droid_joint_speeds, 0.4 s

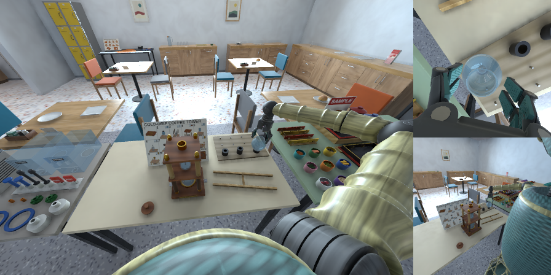R joints 142 85 24 98 -88 -76 -104, 599 -702 142, 0 0 -100, 91 41 0, 86. Torso joints 637. Base. Head -27 41. Camera 126 -50 774, 67 -34 -66, -45 -89 -1

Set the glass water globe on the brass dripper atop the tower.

[-0.01, -0.01, 0.00, -0.01, 0.01, 0.01, -0.01, 0.54, 0.000, 0.000, 0.000, 0.000, 0.00, 0.00]
